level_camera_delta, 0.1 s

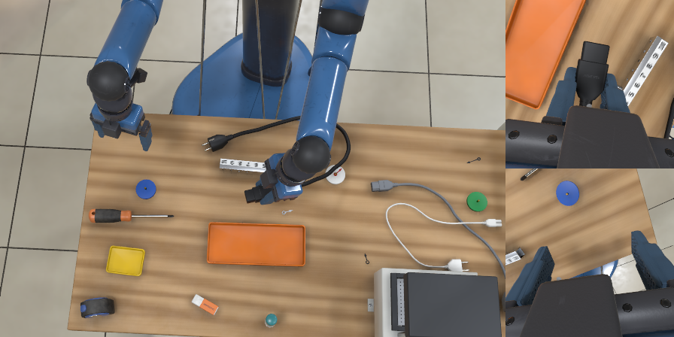R -273 1272 475, -4 99 -13, -95 0 30, 94. L 41 1348 369, -38 92 -9, -24 0 97, 32. Base. Camera 1463, 1 95 30, 100 -1 0

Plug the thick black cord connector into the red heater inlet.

R500500500 L556499488500481499468 B500500500
